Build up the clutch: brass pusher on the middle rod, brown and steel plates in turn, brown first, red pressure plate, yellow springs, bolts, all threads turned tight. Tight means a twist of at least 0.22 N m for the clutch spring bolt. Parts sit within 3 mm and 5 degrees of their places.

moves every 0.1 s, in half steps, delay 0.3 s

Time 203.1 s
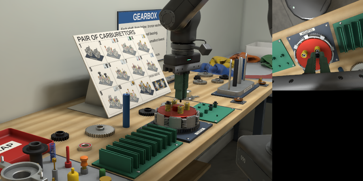C514 R530576508500600500425500434009e565443465

R502504499
R502508499
R502512499
R502516499
R502514499
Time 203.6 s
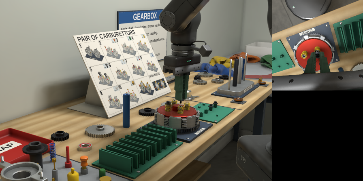C514 R530577508500600500425500434009e564443465

R501508498
R501504498
hold
hold
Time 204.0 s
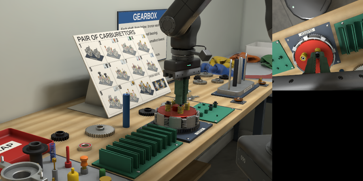C514 R530580508500600500425500434009e562444467

R502500499500550500500
R502500499500600500500
R502500499500618500500
R502500499500618500500
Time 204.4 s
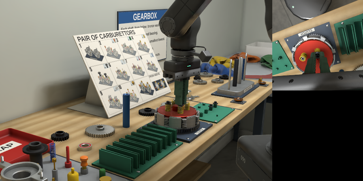C514 R530581508500600500422500437009e561445467

R502500499500618500500
R502500499500620500500
R502500499500620500500
R502500499500620500500
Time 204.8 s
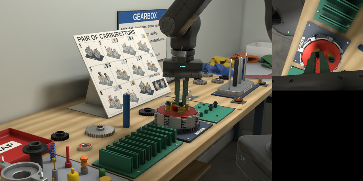C514 R530581508500600500402500519009e561445467

R502500499500620500500
R502500499500620500500
R502500499500618500500
R502500499500618500500
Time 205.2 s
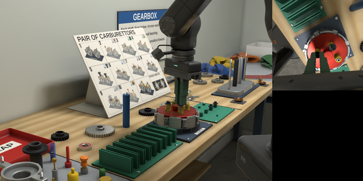C514 R530581508500600500454500589009e561445467

R502500499500620500500
R502500499500620500500
R502500499499620498500
R502500499499620498500
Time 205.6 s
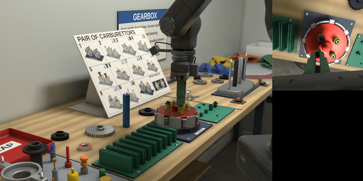C514 R530581508500600500541500591009e561445467

R502500499500618500500
R502500499502618499500
R502500499500620500500
R502500499500620500500
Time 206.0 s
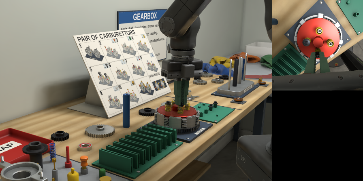C514 R530581508500600500597500525009e561445467

R502500499500620500500
R502500499502620499500
R502500499502620499500
R502500499500618500500
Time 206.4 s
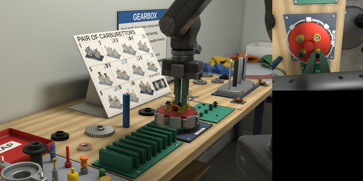C514 R530581508500600500580500440009e561445468

R502500499500618500500
R502500499500612500500
R502500499500570500500
R502500499500526500500
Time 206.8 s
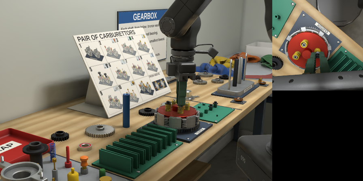C514 R530581508500600500503500400009e561445467

hold
hold
R502500499502498499510
R502500499502498499505
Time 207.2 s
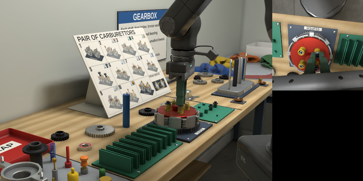C514 R530581508500600500461499408009e561445467

hold
hold
R502500499500492500500
R501498498500450500500
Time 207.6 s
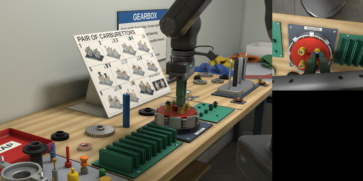C514 R530581508500600500461500408010e561445467

R499498498500404500500
R499500498500384500500
R501500498500382500500
R502498499500382500500
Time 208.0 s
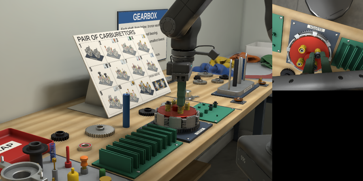C514 R530581508500600500486500401014e561445467

R502498499500380500500
R499500498500380500500
R499500498500380500500
R501500498500380500500
